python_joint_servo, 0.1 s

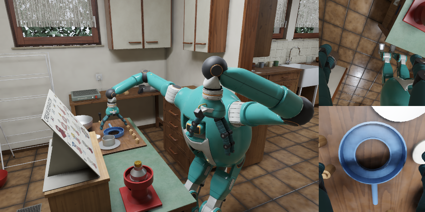R joints 122 120 -115 105 100 -72 20, 368 -549 81, 1 1 -100, 97 -25 1, 126, tips 0 -87 138, 12 86 139, -12 86 140. L joints 132 91 -72 97 -64 115 -43, 441 337 356, 0 -1 -100, 9 -100 1, 126, tips 0 75 145, 12 -74 147, -12 -74 147. Torso joints 401. Base. Camera 941 727 685, -58 -75 -32, -79 61 -1
right.servo_j([2.135, 2.092, -2.002, 1.827, 1.752, -1.263, 0.354])
right.gripper.move(0.126)
right.move_thumb(0.000, -0.087, 0.138)
right.move_index(0.012, 0.086, 0.139)
right.move_middle(-0.012, 0.086, 0.140)
left.servo_j([2.301, 1.584, -1.256, 1.689, -1.121, 2.000, -0.754])
left.gripper.move(0.126)
left.move_thumb(0.000, 0.075, 0.145)
left.move_index(0.012, -0.074, 0.147)
left.move_middle(-0.012, -0.074, 0.147)
torso.move(0.401)
base.move(0.000, 0.000, 0.000)

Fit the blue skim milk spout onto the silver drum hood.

right.servo_j([2.095, 2.068, -2.044, 1.804, 1.753, -1.178, 0.334])
right.move_thumb(0.000, -0.087, 0.139)
right.move_middle(-0.012, 0.086, 0.139)
